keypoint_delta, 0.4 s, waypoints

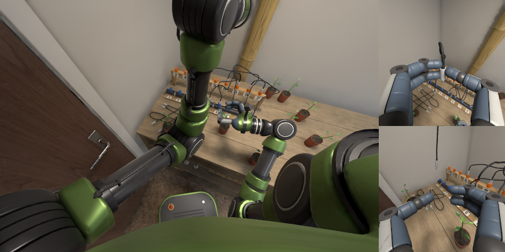R 141 494 388, -60 18 78, 79 0 61, 27, tips 0 -23 129, 12 21 130, -12 22 131. L 64 173 467, -13 34 93, 99 6 12, 5, tips 0 13 127, 12 -8 131, -12 -9 131. Base. Camera 1608, 0 86 51, 100 0 0

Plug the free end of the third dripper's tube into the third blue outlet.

R382477527554524539558528513t500500500i500500500m500500499 L500499500495502499505502501t500495498i500505497m500506497 B500500500
